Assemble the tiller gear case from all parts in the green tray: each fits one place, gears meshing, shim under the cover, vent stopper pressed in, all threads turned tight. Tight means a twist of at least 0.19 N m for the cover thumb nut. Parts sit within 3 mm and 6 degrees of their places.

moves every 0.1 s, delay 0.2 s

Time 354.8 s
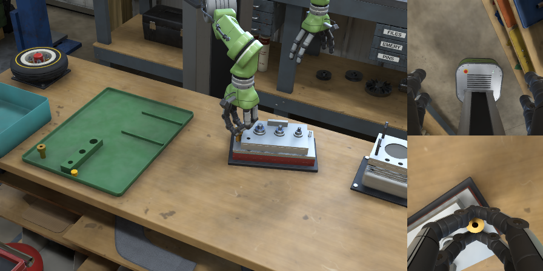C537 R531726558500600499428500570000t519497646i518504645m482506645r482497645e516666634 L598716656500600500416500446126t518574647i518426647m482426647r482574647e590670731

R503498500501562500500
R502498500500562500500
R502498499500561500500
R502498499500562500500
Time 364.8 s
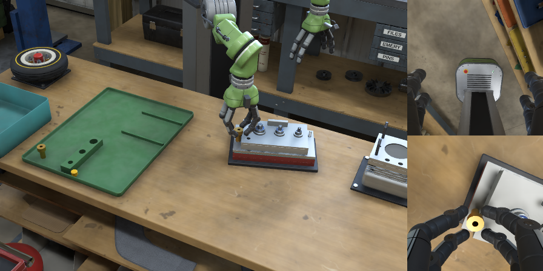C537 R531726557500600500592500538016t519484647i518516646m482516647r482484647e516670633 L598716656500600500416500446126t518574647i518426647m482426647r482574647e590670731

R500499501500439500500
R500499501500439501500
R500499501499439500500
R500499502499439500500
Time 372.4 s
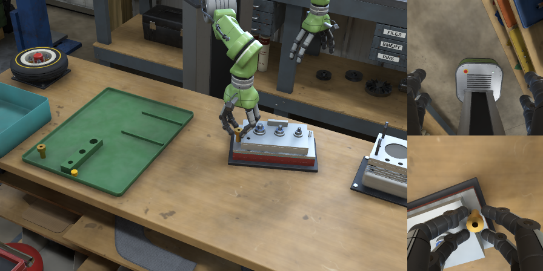C537 R531726557500600500406500533016t518484646i518516647m482516647r482484647e516665634 L598716656500600500416500446126t518574647i518426647m482426647r482574647e590670731

R500499501500439500500
R500499502500443500500t500502500i500497500m500497500r500503500
R500500502500463500500t500505500i500495500m500495500r500505500
R500501502i500495500m500495500
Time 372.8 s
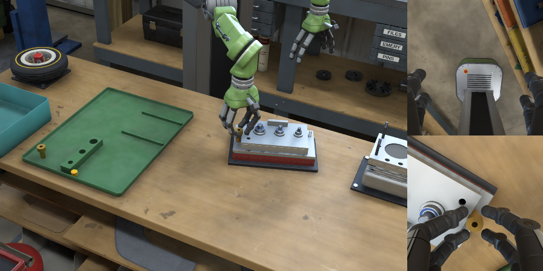C537 R531726557500600500414500448016t518484646i518516647m482516647r482484647e516663633 L598716656500600500416500446126t518574647i518426647m482426647r482574647e590670731

Rt500505500i500495500m500495500r500505500
R499500502t500505500i500495500m500495500r500505500
R498499502i500495500m500495500r500505500
R498499503500504500500i500495500m500495500r500505500
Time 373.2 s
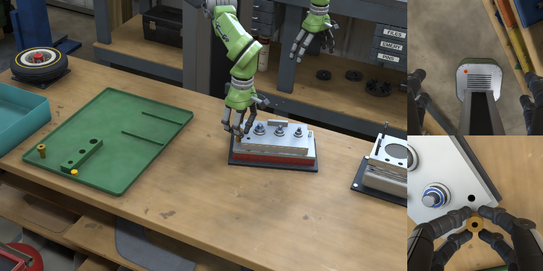C537 R531727558500600500436500424006t518489646i518511647m482511647r482489647e516662634 L598716656500600500416500446126t518574647i518426647m482426647r482574647e590670731

R499499503500524500500t500506497i500491496m500492496r500508496
R500500504500547500500t500518490i500475485m500476485r500524485
R500500504500559500500t500528482i500462472m500463472r500537472
R500499504500561500500t500529480i500461468m500459467r500541467
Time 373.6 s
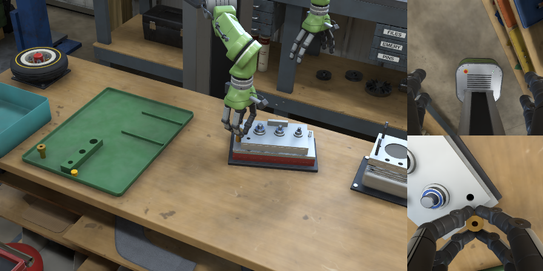C537 R530727558500600500426500433000t518491647i518507647m482507647r482494647e516663634 L598716656500600500416500446126t518574647i518426647m482426647r482574647e590670731

R501499504500562500500i500463470m500460469r500540469
R502499504500562500500t500527481
R502499503500562500500
R503499503500562500500
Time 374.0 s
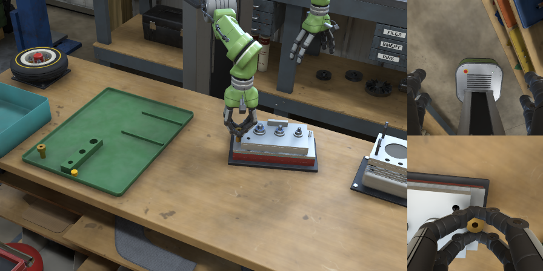C537 R531727558500600500401500511000t519496644i518503644m482505645r482496645e516665635 L598716656500600500416500446126t518574647i518426647m482426647r482574647e590670731

R503498502500562500500t499527482
R503498501500562500500
R503499500500562500500
R503498500500562499500
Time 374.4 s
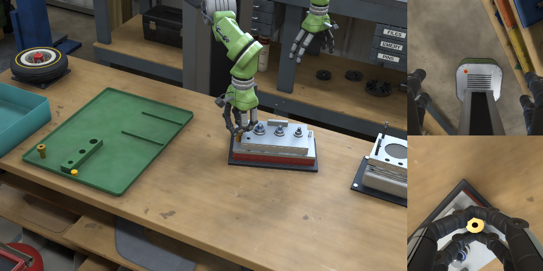C537 R531727558500600500445500584000t519496644i518503644m482505645r482496645e516667634 L598716656500600500416500446126t518574647i518426647m482426647r482574647e590670731

R502498500500562499500t499528481
R502498499500562500500
R502498499500561500500
R502498499500561500500
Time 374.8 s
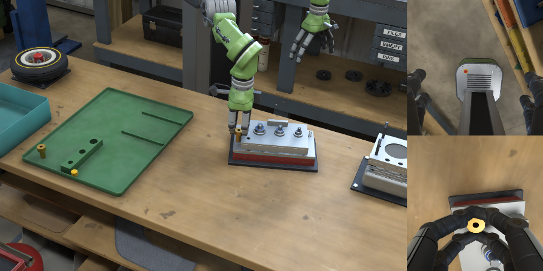C537 R531727557500600500530500595000t519496645i518502644m482505645r482496645e516669633 L598716656500600500416500446126t518574647i518426647m482426647r482574647e590670731

R502498498500562499500
R501498498500562500500
R500498498499562500500
R500498498499562500500
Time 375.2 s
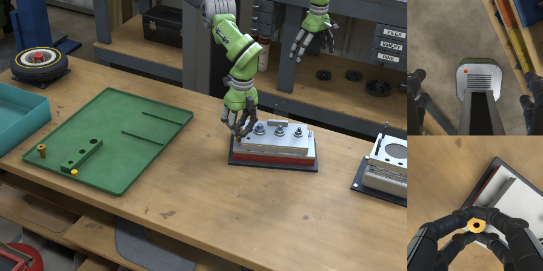C537 R531727557500600500592500539000t519495645i518503644m482505645r482496645e516670633 L598716656500600500416500446126t518574647i518426647m482426647r482574647e590670731

R499497498499562500500
R498497498499562500500i500465472
R497497499499562500500
R497497500500562500500
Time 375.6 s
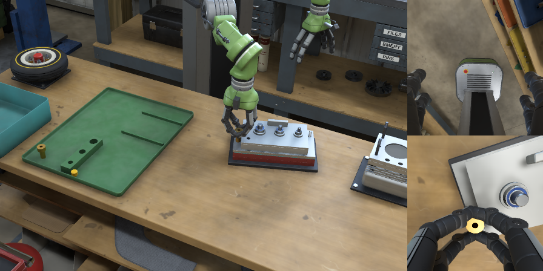C537 R531727558500600500589500454000t519495646i518501643m482505645r482496645e516671633 L599716656500600500416500446126t518574647i518426647m482426647r482574647e590670731

R497497500500562500500
R497497501499558500500i500465473r500539470
R498497501499538500500t500522486i500475483m500470480r500529480
R500497500t500505496i500496497m500492495r500508495
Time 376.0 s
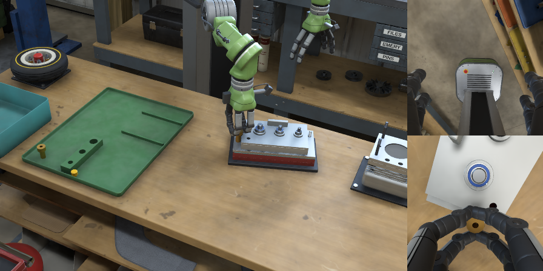C537 R531727558500600501521501402000t519494646i518501643m482505645r482496645e516672633 L599716656500600500416500446126t518574647i518426647m482426647r482574647e590670731

Rt500493500i500513503m500509501r500491501
Rt500492500i500515503m500511501r500489501
hold
Ri500510502r500494501
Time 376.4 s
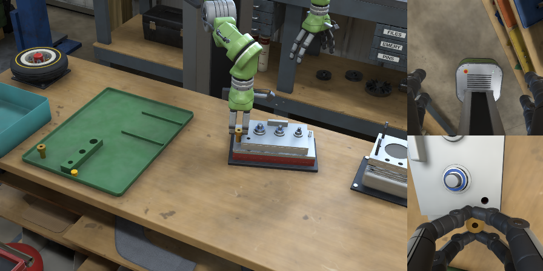C537 R531727558500600500488500401000t519490646i518503643m482506645r482494645e516673633 L598716656500600500416500446126t518574647i518426647m482426647r482574647e590670731

R500499501500497500500i500503501
R501498501500476500500
R502497502500453500500
R501498502500442500500
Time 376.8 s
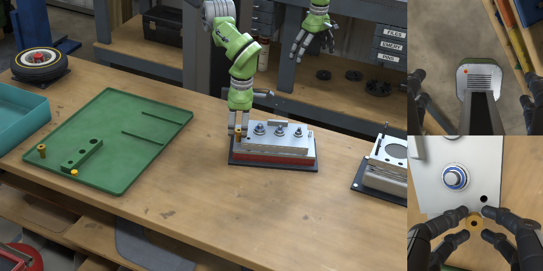C537 R530727557500600500489500401017t519484646i518517646m482516646r482484646e516673633 L598716656500600500416500446126t518574647i518426647m482426647r482574647e590670731

R500499502500440500500
R500498501499439500500
R500499501500438500500
R500499502500439500500
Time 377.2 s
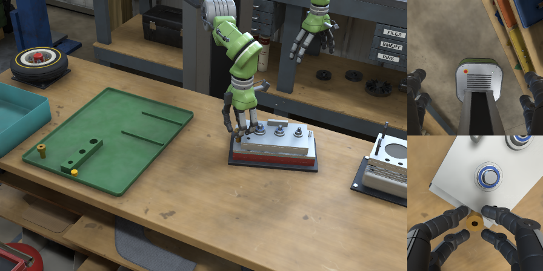C537 R531726558500600500551500414017t519484646i518516647m482516646r482484646e516672633 L598716656500600500416500446126t518574647i518426647m482426647r482574647e590670731

R500498501500439500500
R500499501499439500500
R500499501499439500500
R500499502500440501500
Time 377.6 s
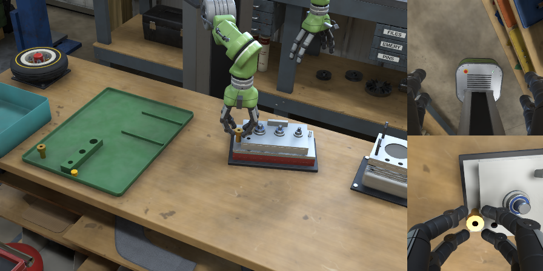C537 R531726558500600500600500495017t519484646i518516647m482516646r482484646e516671633 L598716656500600500416500446126t518574647i518426647m482426647r482574647e590670731

R500498502500439501500
R501499502500439500500
R500499501500439500500
R500499501499439500500
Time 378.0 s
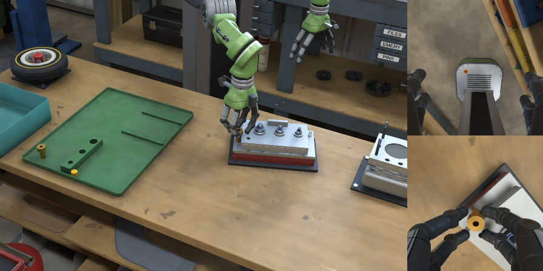C537 R531726558500600500568500574017t519484646i518516647m482516646r482484646e516670633 L598716656500600500416500446126t518574647i518426647m482426647r482574647e590670731

R500499501499439500500
R500499502500439500500
R500499502500439500500
R500499501500439500500
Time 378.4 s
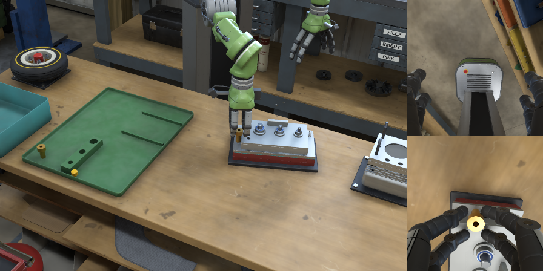C537 R531726557500600500486500599017t519484646i518516647m482516646r482484646e516668634 L598716656500600500416500446126t518574647i518426647m482426647r482574647e590670731

R500499501499439500500
R500499501499439500500
R500499502500439500500
R500498501500439500500
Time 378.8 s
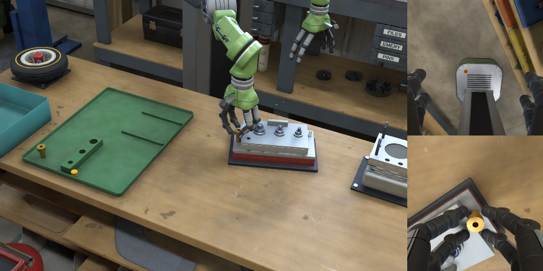C537 R531726557500600500415500553017t519484646i518516647m482516646r482484646e516666633 L598716656500600500416500446126t518574647i518426647m482426647r482574647e590670731

R500498501499439500500
R500499502499439500500
R500499502500443500500t500503500i500497500m500498500r500502500
R500500501500463500500t500505500i500495500m500496500r500504500
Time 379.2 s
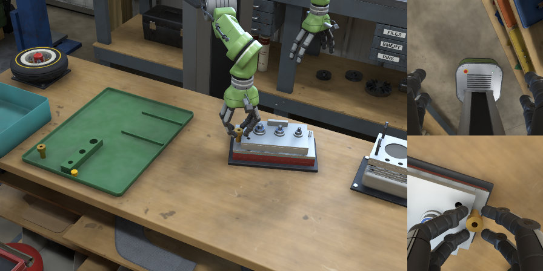C537 R531726557500600500405500468017t519484646i518516647m482516646r482484646e516664634 L598716656500600500416500446126t518574647i518426647m482426647r482574647e590670731

R500501501i500495500
Rt500505500i500495500m500496500r500504500
R499500502500500500500t500505500i500495500m500496500r500504500
R498499503t500505500i500495500m500496500r500504500
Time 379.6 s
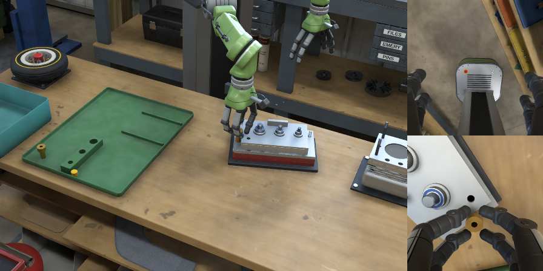C537 R531727558500600500436500423009t519488646i518513647m482513646r482487646e516662634 L598716656500600500416500446126t518574647i518426647m482426647r482574647e590670731

R498499503500504500500t500505500i500495500m500496500r500504500
R499499503500525500500i500499500m500496500r500504500
R500500504500547500500m500496500r500504500
R500500504500559500500t499507497i500490496m500493497r500507497
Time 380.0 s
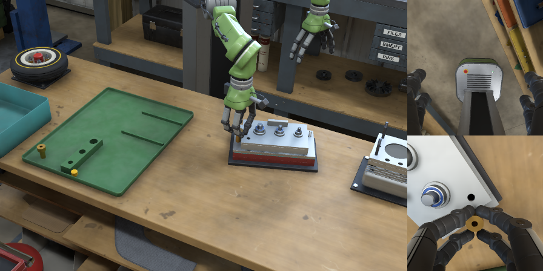C537 R530727558500600500435500424000t519492647i518509647m482509646r482491646e516663634 L598716656500600500416500446126t518574647i518426647m482426647r482574647e590670731

R501500503500561500500t499519489i500472484m500476486r500524486
R501500503501562500500t499529480i500459470m500463472r500537472
R502500503501562500500t499531478i500457465m500460468r500540468
R502499503500562500500i500460467
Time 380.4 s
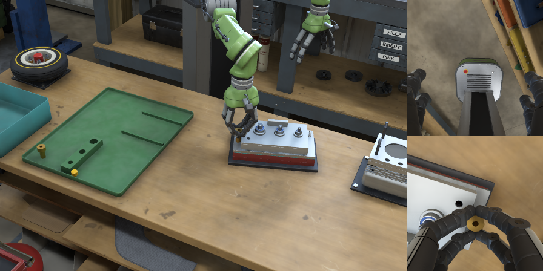C537 R531727558500600499402500478000t519494647i518507647m482506646r482494646e516665635 L599716656500600500416500446126t518574647i518426647m482426647r482574647e590670731

R503499503500562500500
R503499502500562500500
R503499501500562500500t500529479
R503499501500562499500
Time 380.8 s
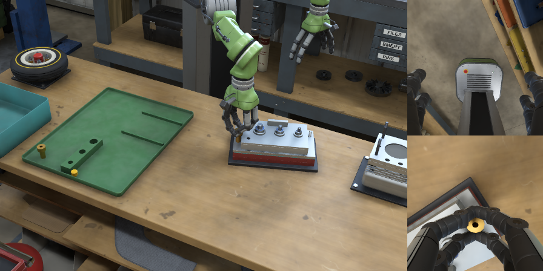C537 R531727558500600499428500570000t519497645i518504645m482505645r482496645e516667634 L598716656500600500416500446126t518574647i518426647m482426647r482574647e590670731

R503499500500562499500
R502499500501562499500
R502499500501562500500t499528480i500461468
R502498499500562500500
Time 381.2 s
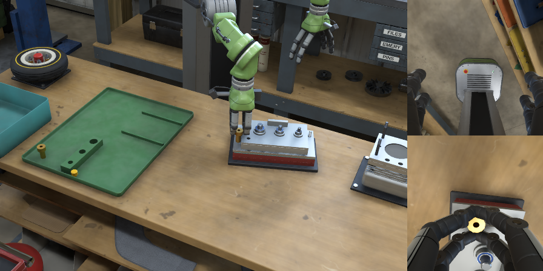C537 R531727557500600499508501600000t519498645i518503645m482505645r482496645e516669634 L598716656500600500416500446126t518574647i518426647m482426647r482574647e590670731

R502498499500562500500
R501498498499562500500
R500498498499562500500
R500498498499561499500
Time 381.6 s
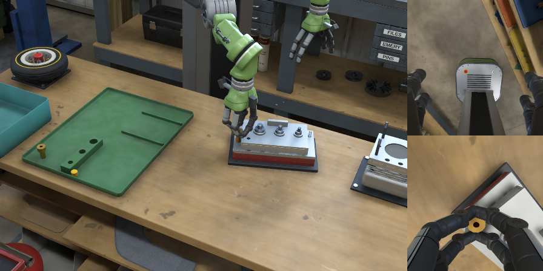C537 R531727557500600500582500558000t519498645i518503645m482505645r482496645e516670633 L598716656500600500416500446126t518574647i518426647m482426647r482574647e590670731

R500498498500561499500
R499498498500562500500i500459467
R497498499500563500500
R497498500499562500500
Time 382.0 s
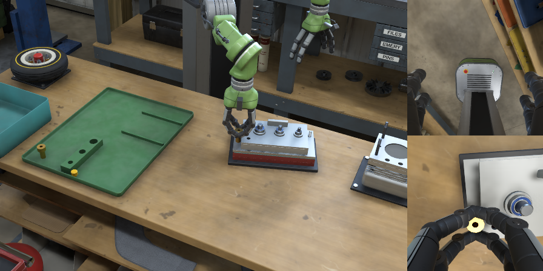C537 R531727557500600500597500475000t519498645i518503645m482505645r482496645e516671633 L599716657500600500416500446126t518574647i518426647m482426647r482574647e590670731

R497498500499562500500
R497498501499562500500
R497498501500558500500i500459467m500461470r500538470
R499498501500538500500t499520487i500469478m500471480r500529480
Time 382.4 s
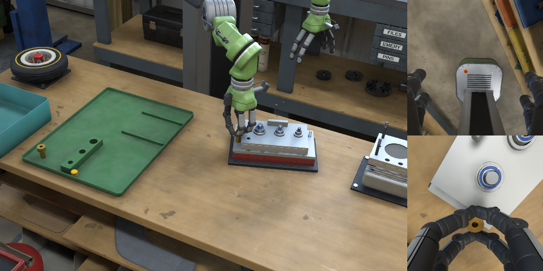C537 R531727558500600500542500409000t519497645i518504646m482505645r482496645e516672633 L599716656500600500416500446126t518574647i518426647m482426647r482574647e590670731

R500498499t499502497i500491494m500492495r500507495
Rt499490501i500509500m500509501r500491501
Rt499489501i500511501m500511502r500489502
hold
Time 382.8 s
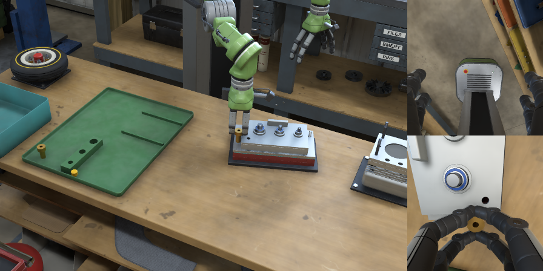C537 R531727558500600500488500401000t519495646i518505646m482505645r482495645e516673633 L599716656500600500416500446126t518574647i518426647m482426647r482574647e590670731

Ri500507501
R501499502i500503500m500502500
R501499502r500499500
R501499502
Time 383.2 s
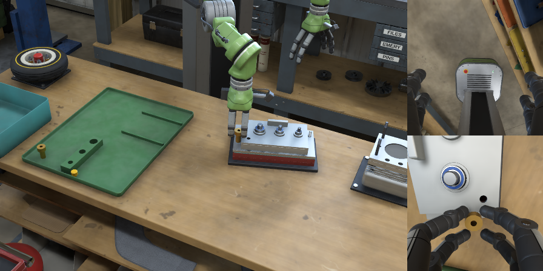C537 R530727557500600500488500401014t518484647i518514647m482515647r482485647e516673633 L598716656500600500416500446126t518574647i518426647m482426647r482574647e590670731

R501498502
hold
hold
R500499502
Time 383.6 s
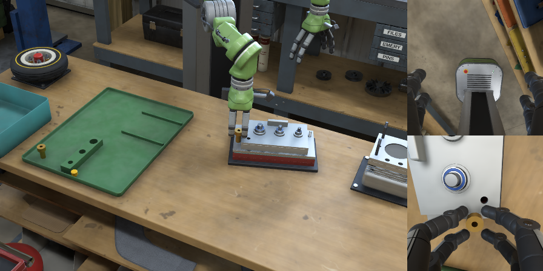C537 R531727558500600500488500401016t518484647i518516647m482516646r482484647e516673633 L598716656500600500416500446126t518574647i518426647m482426647r482574647e590670731

hold
R501498501500489500500
R501496501500469500500
R501496501500453500500
R500497502500447501500
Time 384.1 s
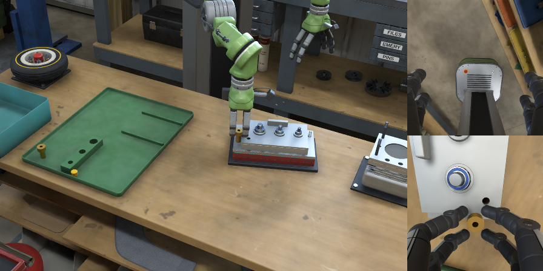C537 R531727558500600500499500400016t518484647i518516647m482516646r482484647e516673633 L598716656500600500416500446126t518574647i518426647m482426647r482574647e590670731

R500498501499447500500
R500499502500447500500
R500499502500447500500t500495500i500506500m500506500r500494500
R500499501500447500500t500494500
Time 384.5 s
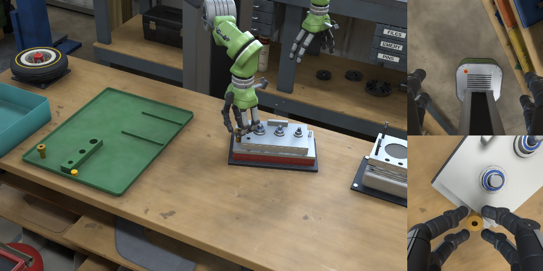C537 R531726558500600500567499426017t518484647i518516647m482516646r482484647e516672633 L598716656500600500416500446126t518574647i518426647m482426647r482574647e590670731

R500499501500446500500
R500499501500447500500m500503500
R501499499499458500500
R502499495499479500500
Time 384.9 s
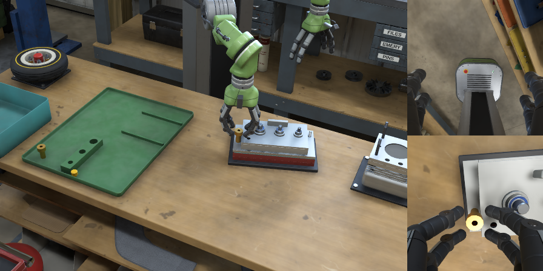C537 R531726558500600500600500494028t518478647i518522647m482521646r482479647e516671633 L598716656500600500416500446126t518574647i518426647m482426647r482574647e590670731

R503500493
R503501491
R502500493500500500500
R501500497
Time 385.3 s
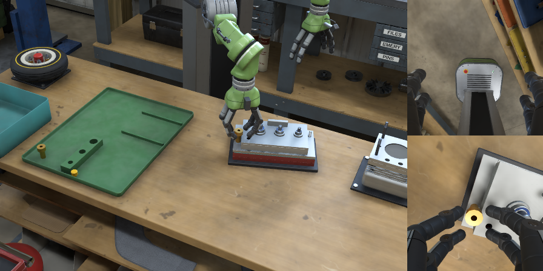C537 R532726555501600500598500522028t518478647i518522647m482522646r482478647e517669631 L598716656500600500416500446126t518574647i518426647m482426647r482574647e590670731

hold
hold
hold
hold
